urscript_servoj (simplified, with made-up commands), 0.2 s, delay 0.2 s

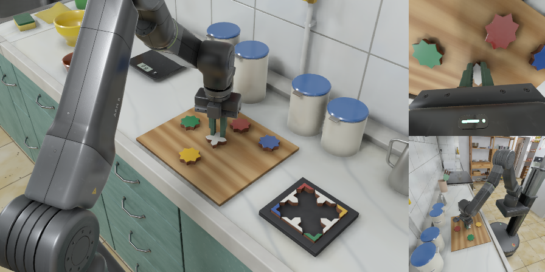R joints -28 54 75 0 50 -4, 592 206 31, 0 0 -100, 53 -85 0, 15. Torso joints 481. Base. Camera -22 -480 773, 49 60 -63, 76 -65 -2
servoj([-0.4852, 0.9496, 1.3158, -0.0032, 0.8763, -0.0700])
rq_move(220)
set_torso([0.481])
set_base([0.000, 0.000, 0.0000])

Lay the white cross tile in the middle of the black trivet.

servoj([-0.4265, 0.8763, 1.3543, -0.0037, 0.9093, -0.0636])
rq_move(254)
set_base([0.000, 0.000, -0.0001])
